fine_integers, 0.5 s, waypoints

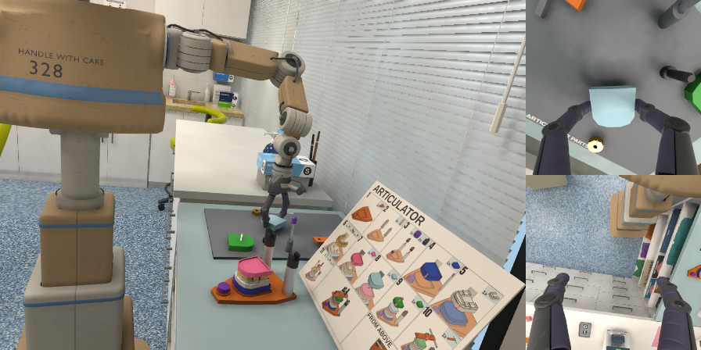R 285 -196 424, 0 0 -100, 0 100 0, 126, tips 0 -74 146, 0 74 147. L 147 548 39, 0 0 -100, 54 -84 0, 56, tips 0 36 146, 0 -36 146. Base. Camera 1106 102 509, -88 36 -30, 33 93 15
28539,-19615,42397,-16,-31388,8,12610,0,-7439,14612,0,7363,14674,14743,54832,3851,30140,8823,-7,5585,0,3616,14566,0,-3629,14644,0,0,0

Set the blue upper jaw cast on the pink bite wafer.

28509,-19644,42401,-15,-31379,9,12610,0,-7436,14613,0,7360,14675,20345,51660,11052,28852,12344,59,4101,0,2016,14266,0,-1330,14143,0,5,-1
